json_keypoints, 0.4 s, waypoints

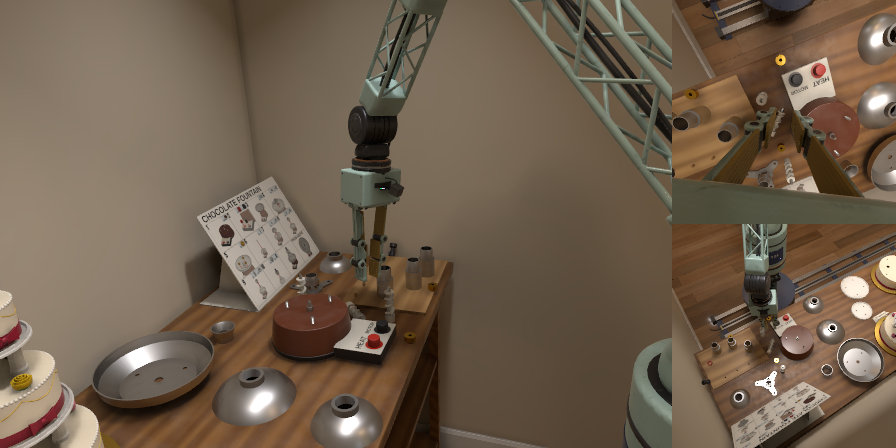R 654 -344 154, 5 10 -99, 48 87 12, 33. Camera 286 708 665, 37 -87 -33, -93 -36 -7
{"arm": {"points": [648.3, -356.9, 273.4, 641.6, -367.2, 151.2, 667.1, -321.6, 157.3]}}

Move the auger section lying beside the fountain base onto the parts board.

{"arm": {"points": [664.7, -376.8, 207.4, 661.5, -380.8, 84.6, 699.7, -345.8, 93.8]}}
